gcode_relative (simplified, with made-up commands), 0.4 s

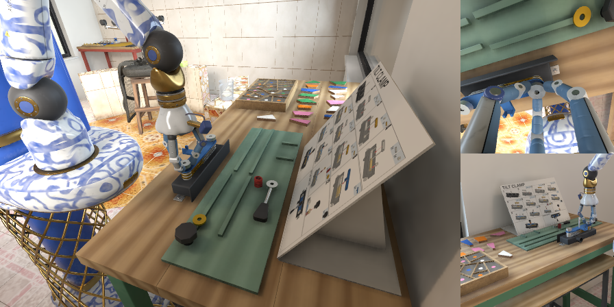R 404 54 930, 0 0 -100, -72 -69 0, 23, tips 0 -20 146, 17 10 147, -16 10 146. Base. Camera 704 -356 1246, -34 79 -52, 93 36 -6

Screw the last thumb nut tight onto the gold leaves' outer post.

G91 G1 X0.1 Y0.4 Z0.1 A0.1 B0.0 C-9.9 S26.2
M100 (thumb) 0.0 -10.6 4.0
M100 (index) 13.9 8.2 6.2
M100 (middle) -11.2 10.7 5.9
